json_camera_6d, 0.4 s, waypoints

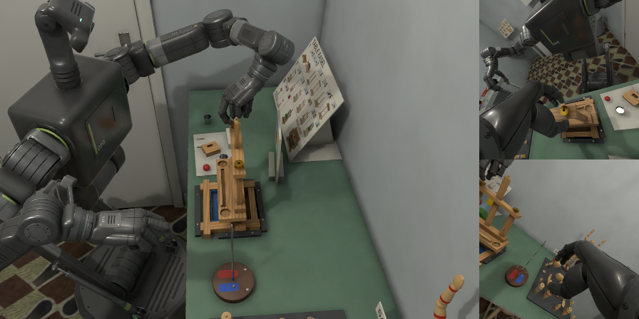R -181 171 837, 42 60 68, 89 -40 -20, 46, tips 15 16 124, 24 77 125, 6 77 125, -10 40 66, -21 39 59. L -6 -122 1128, 1 71 71, 91 -30 29, 37, tips 15 -21 125, 24 -73 126, 6 -73 125, -10 -41 66, -22 -39 59. Base. Camera 1021, 0 -71 -71
{"right": {"position": [-0.181, 0.171, 0.837], "rotation": [-0.154, -0.695, 0.702, 0.894, -0.401, -0.201], "gripper": 0.046, "thumb": [0.015, 0.016, 0.124], "index": [0.024, 0.077, 0.125], "middle": [0.006, 0.077, 0.125], "ring": [-0.010, 0.040, 0.066], "little": [-0.021, 0.039, 0.059]}, "left": {"position": [-0.006, -0.122, 1.128], "rotation": [-0.412, -0.641, 0.648, 0.911, -0.298, 0.285], "gripper": 0.037, "thumb": [0.015, -0.021, 0.125], "index": [0.024, -0.073, 0.126], "middle": [0.006, -0.073, 0.125], "ring": [-0.010, -0.041, 0.066], "little": [-0.022, -0.039, 0.059]}, "base": [0.000, 0.000, 0.000]}

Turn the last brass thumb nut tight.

{"right": {"position": [-0.181, 0.171, 0.837], "rotation": [-0.154, -0.695, 0.703, 0.894, -0.401, -0.201], "gripper": 0.046, "thumb": [0.015, 0.016, 0.124], "index": [0.024, 0.077, 0.125], "middle": [0.006, 0.077, 0.125], "ring": [-0.010, 0.040, 0.066], "little": [-0.021, 0.039, 0.059]}, "left": {"position": [-0.010, -0.111, 1.135], "rotation": [-0.412, -0.641, 0.648, 0.911, -0.298, 0.285], "gripper": 0.037, "thumb": [0.015, -0.021, 0.125], "index": [0.024, -0.073, 0.126], "middle": [0.006, -0.073, 0.125], "ring": [-0.010, -0.041, 0.066], "little": [-0.021, -0.040, 0.059]}, "base": [0.000, 0.000, 0.000]}
